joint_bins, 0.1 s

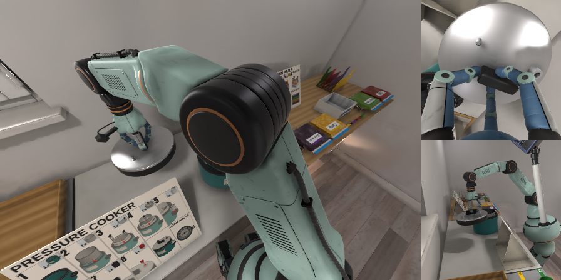R joints -42 27 69 -5 78 22, 422 371 1111, -1 0 -100, 94 35 -1, 28, tips 0 -28 144, 17 9 146, -16 9 146. Torso joints 266. Base. Camera 49 194 1511, 63 -14 -76, -21 -98 0

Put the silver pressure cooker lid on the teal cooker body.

134 121 135 128 129 119 42 128 128 128 128 128 128 128 128 128 128 128 128 128
